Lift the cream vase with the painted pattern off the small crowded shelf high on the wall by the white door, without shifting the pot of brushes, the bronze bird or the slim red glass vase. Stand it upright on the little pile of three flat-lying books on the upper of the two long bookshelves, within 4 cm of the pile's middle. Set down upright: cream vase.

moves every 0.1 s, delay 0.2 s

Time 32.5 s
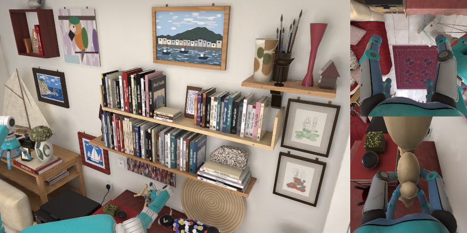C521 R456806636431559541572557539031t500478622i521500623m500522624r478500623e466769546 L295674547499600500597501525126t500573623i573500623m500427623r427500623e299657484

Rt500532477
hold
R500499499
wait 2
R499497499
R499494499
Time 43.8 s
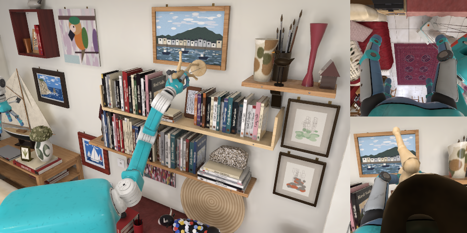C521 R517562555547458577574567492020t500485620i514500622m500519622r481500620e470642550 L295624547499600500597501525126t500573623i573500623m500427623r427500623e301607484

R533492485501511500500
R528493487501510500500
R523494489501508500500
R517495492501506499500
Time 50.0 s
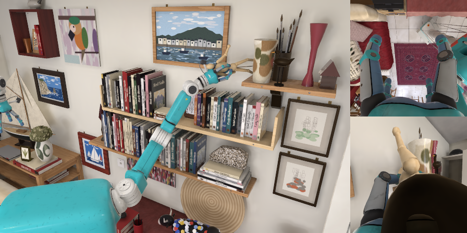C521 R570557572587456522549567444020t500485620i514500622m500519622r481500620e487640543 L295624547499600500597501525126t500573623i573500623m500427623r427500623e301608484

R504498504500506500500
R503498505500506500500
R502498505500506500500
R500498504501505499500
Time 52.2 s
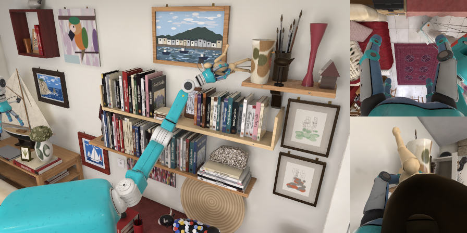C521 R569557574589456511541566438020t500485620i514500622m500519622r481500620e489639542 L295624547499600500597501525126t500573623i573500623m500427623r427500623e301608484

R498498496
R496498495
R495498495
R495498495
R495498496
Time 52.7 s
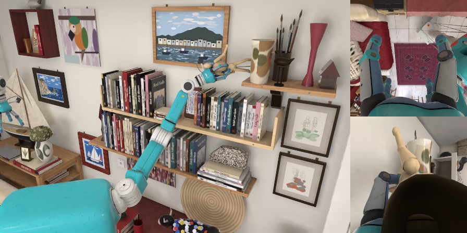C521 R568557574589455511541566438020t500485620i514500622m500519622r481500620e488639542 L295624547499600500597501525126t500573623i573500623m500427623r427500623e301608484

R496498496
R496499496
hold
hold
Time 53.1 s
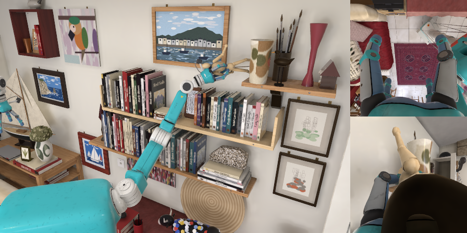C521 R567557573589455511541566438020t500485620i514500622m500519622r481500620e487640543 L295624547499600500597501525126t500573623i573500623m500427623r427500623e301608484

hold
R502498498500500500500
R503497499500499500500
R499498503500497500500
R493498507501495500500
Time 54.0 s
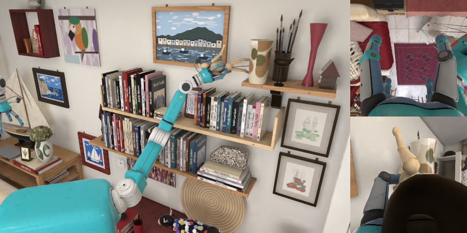C521 R564556575588456517545567440020t500485620i514500622m500519622r481500620e484641545 L295624547499600500597501525126t500573623i573500623m500427623r427500623e301608484

R470498479500491500500
R470498474500490499500
R470498468501488499500
R470498466501486499500
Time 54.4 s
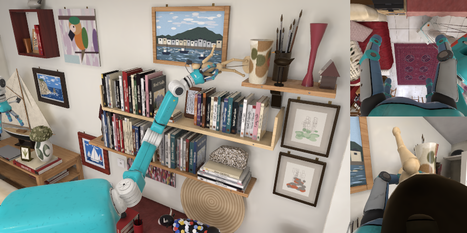C521 R551557571586456527551567446020t500485620i514500622m500519622r481500620e475645550 L295624547499600500597501525126t500573623i573500623m500427623r427500623e301608485

R465498474500484499500
R459499486500483499500
R456500499501483498500
R454502508501483497500e477504504
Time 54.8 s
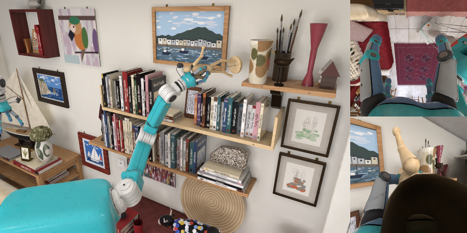C521 R537557559578455544562566458020t500485620i514500622m500519622r481500620e467644552 L295624547499600500597501525126t500573623i573500623m500427623r427500623e301608485

R454504514501483497500e477507504
R456506516502483497500e476510504
R455507517502482497500e475511503
R455507517501482497500e475511502
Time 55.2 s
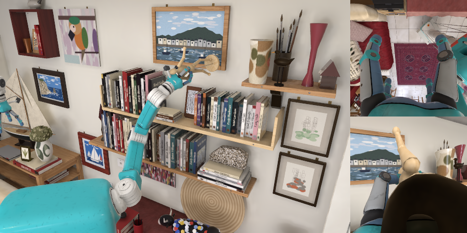C521 R517558562562453562573565476020t500485620i514500622m500519622r481500620e456645553 L295624547499600500597501525126t500573623i573500623m500427623r427500623e301607484

R455507516501482498500e476510501
R456508514501482498500
R457509510499483498500
R457511506497483498500
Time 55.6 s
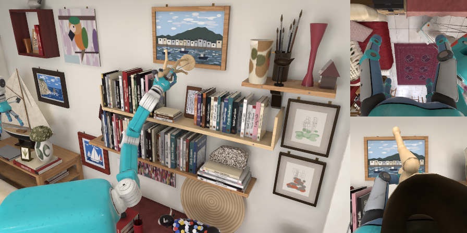C521 R497562570542450576578562498020t500485620i514500622m500519622r481500620e445649554 L295624547499600500597501525126t500573623i573500623m500427623r427500623e301608484

R457512504497483498500
R458513504496483498500
R459515504494483498500
R461517505494484498500e483508496
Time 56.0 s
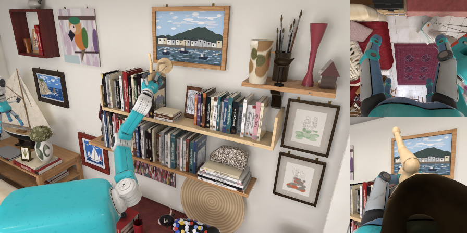C521 R477567574519452585578560517020t500485620i514500622m500519622r481500620e434652552 L295624547499600500597501525126t500573623i573500623m500427623r427500623e301607484

R462519507494484497500
R464522510493484496500
R467527515491485496500
R470531521490486496500
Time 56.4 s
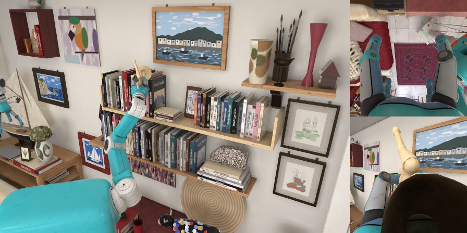C521 R459576577495460592574560530020t500485620i514500622m500519622r481500620e426655550 L295624547499600500597501525126t500573623i573500623m500427623r427500623e301608484

R473533525490488496500
R476535527490489495500
R479536528490490494500
R481537528489492494500
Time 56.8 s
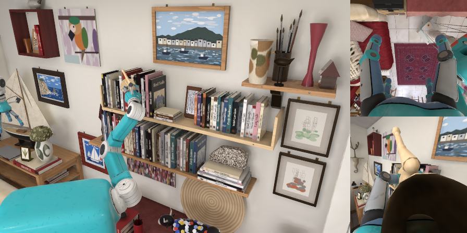C521 R445590586474475593571560536020t500485620i514500622m500519622r481500620e421663549 L295624547499600500597501525126t500573623i573500623m500427623r427500623e301608484

R482539527489493494500
R483539526489492494500
R485541525489493494500
R487542524490493495500
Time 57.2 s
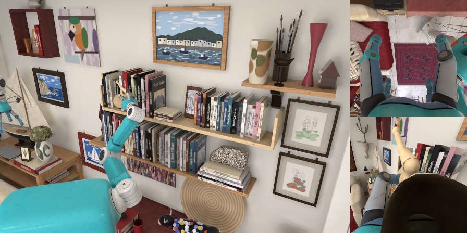C521 R436607598460493591572560536020t500485620i514500622m500519622r481500620e419672549 L295624547499600500597501525126t500573623i573500623m500427623r427500623e301607484

R488543522490494495500
R489544521490494495500
R489545519490494495500
R490546518490495495500
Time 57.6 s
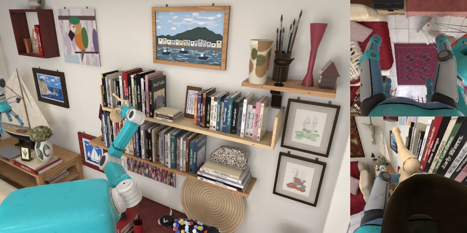C521 R429627610451512586573559534020t500485620i514500622m500519622r481500620e419681549 L295624547499600500597501525126t500573623i573500623m500427623r427500623e301607484

R492545516490496495500
R494543515491496496500
R495537512493497497500
R496530509494498498500
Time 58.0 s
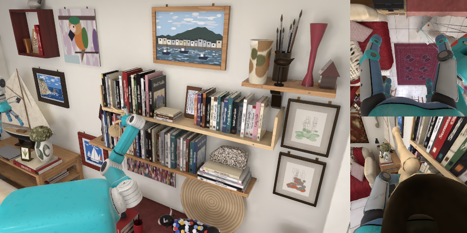C521 R425648618446529579575558530020t500485620i514500622m500519622r481500620e420690548 L295624547499600500597501525126t500573623i573500623m500427623r427500623e301608484

R498517504
hold
hold
R501497498500500500500
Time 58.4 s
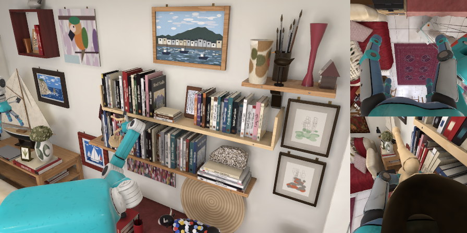C521 R423662623445538574576558527020t500485620i514500622m500519622r481500620e421696547 L295624547499600500597501525126t500573623i573500623m500427623r427500623e301608484

hold
R500499499
R499506500499500500500
R499512502498500499500
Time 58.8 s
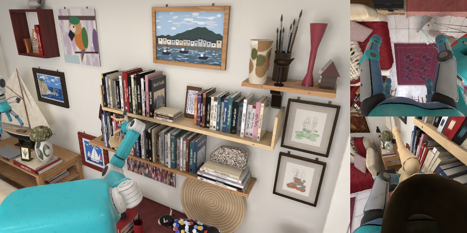C521 R423662623445538574577558527020t500485620i514500622m500519622r481500620e421696547 L295624547499600500597501525126t500573623i573500623m500427623r427500623e301607484

R500509502
hold
R500498498
hold
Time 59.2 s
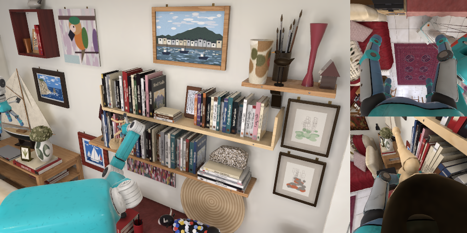C521 R423666624445540573577558526020t500485620i514500622m500519622r481500620e421698547 L295624547499600500597501525126t500573623i573500623m500427623r427500623e301608484

R500497498500500500500
hold
R501499499 L500500499
R501503498e503506501 L500503499e499505500
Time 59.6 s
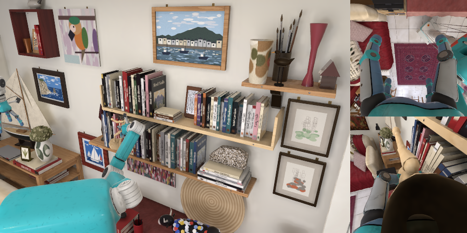C521 R423666624445540573577558526020t500485620i514500622m500519622r481500620e421698547 L295624547499600500597501525126t500573623i573500623m500427623r427500623e301608484

R500509498e503512501 L500509498e499511500
R500515499e502517501 L500515498e500517500
R500519499e501521500 L500519498e499519499
R501523498e500524499 L501523499e497519496
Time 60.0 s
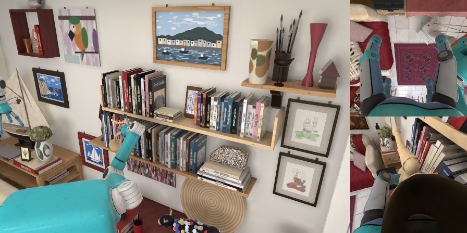C521 R423668624445541573577558526020t500485620i514500622m500519622r481500620e422700547 L295627547499600500597501525126t500573623i573500623m500427623r427500623e301610484

R501522498e500523499 L501522498e497519496
R500520498e500522500 L500521498e498519497
R500517498e501520501 L500518498e500520499
R500517499e501520501 L500518498e500520500
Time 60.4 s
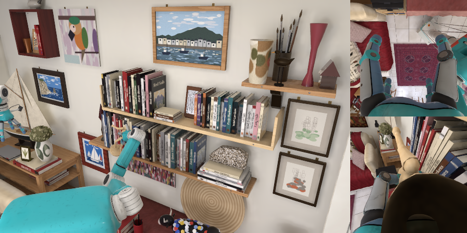C521 R423678624445541573577558526020t500485620i514500622m500519622r481500620e422710547 L295637547499600500597501525126t500573623i573500623m500427623r427500623e300618483

R501518499e500520501 L500519499e499521500
R501518499e500520500 L500519499e499521500
R500518498e500520500 L500519498e499520500
R500517498e500520501 L501518498e500520500
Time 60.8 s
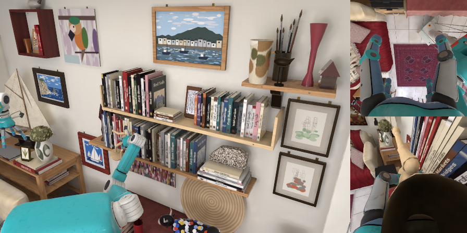C521 R423687624445541573577558526020t500485620i514500622m500519622r481500620e422719547 L295646547499600500597501525126t500573623i573500623m500427623r427500623e300627483

R500519498e500521501 L501518498e500521500
R500519499e501521501 L501519499e500521500
R500519499e501521501 L500519499e499521500
R501518499e500520501 L500519498e499521500
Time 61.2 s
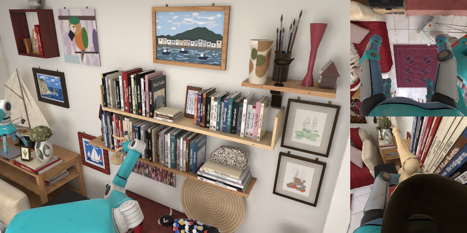C521 R423696624445541573577558526020t500485620i514500622m500519622r481500620e422728547 L295654547499600500597501525126t500573623i573500623m500427623r427500623e300635483

R501518498e500521501 L500519498e499521500
R500518498e500521501 L500519498e499521500
R500520498e500522501 L501520499e499521500
R500520499e500522501 L501520499e499521500
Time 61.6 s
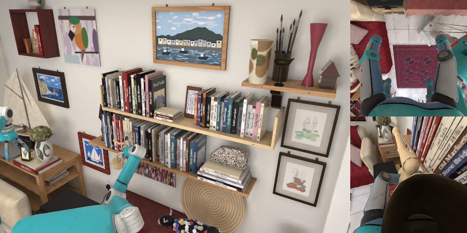C521 R423705624445541573577558526020t500485620i514500622m500519622r481500620e422737547 L295663547499600500597501525126t500573623i573500623m500427623r427500623e299645483

R500517499e501520502 L500517498e500521501
R500511498e501516503 L500512498e502522504
R500505498e501510502 L500506498e502514504
hold
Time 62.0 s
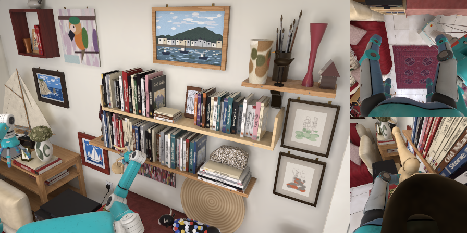C521 R423714624445541573577558526020t500485620i514500622m500519622r481500620e422747547 L295672547499600500597501525126t500573623i573500623m500427623r427500623e299654483

hold
R501499498
hold
hold
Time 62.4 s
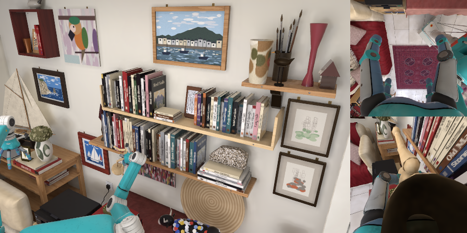C521 R423715624445540573577558526020t500485620i514500622m500519622r481500620e423749548 L295674547499600500597501525126t500573623i573500623m500427623r427500623e300657484

R502504501499500500500
R504511503498500499500
R507518506497500497500
R508523508496500497500 L501499499
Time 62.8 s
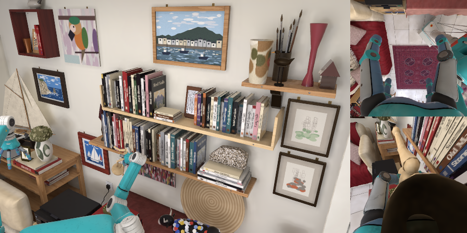C521 R423717624445541573577558525020t500485620i514500622m500519622r481500620e423749548 L295674547499600500597501525126t500573623i573500623m500427623r427500623e300657484

R510529510495500496500
R512533512495500495500
R515535512494500495500
R516536511494500495500
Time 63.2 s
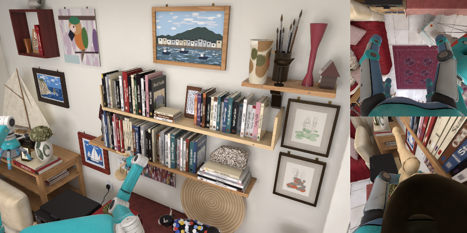C521 R426727628448548570580556522020t500485620i514500622m500519622r481500620e426753548 L295674547499600500597501525126t500573623i573500623m500427623r427500623e300657484

R516535509495500495500
R516535508495501495500
R517535507495501495500
R519534506495500495500
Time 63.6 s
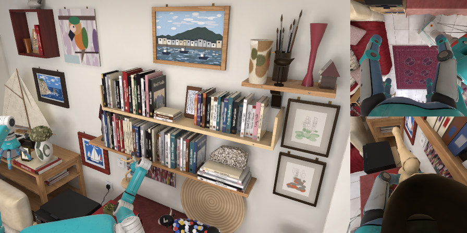C521 R433744633452558565585551517020t500485620i514500622m500519622r481500620e432758548 L295674547499600500597501525126t500573623i573500623m500427623r427500623e300657484

R522533506496500495500
R523532506497500495500
R523532506496501495500
R522533505496501495500
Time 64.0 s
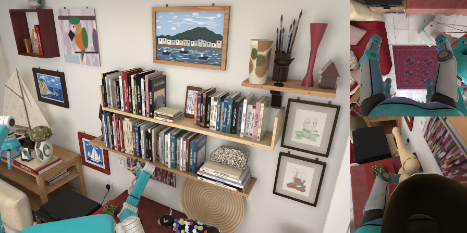C521 R441760637457567561588545513020t500485620i514500622m500519622r481500620e438762548 L295674547499600500597501525126t500573623i573500623m500427623r427500623e300657484

R519533504496500495500
R515534503495500495500
R510532501493499495500
R505530498492498495500
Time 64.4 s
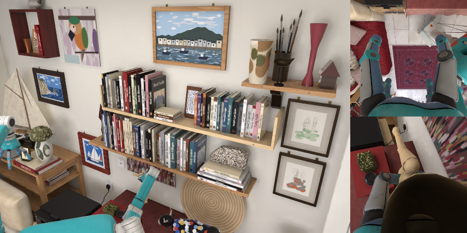C521 R450776639463574557592539510020t500485620i514500622m500519622r481500620e445766548 L295674547499600500597501525126t500573623i573500623m500427623r427500623e300657484

R504526496493497496500
R503524494493496497500
R503521494494496497500
R503518494494497497500
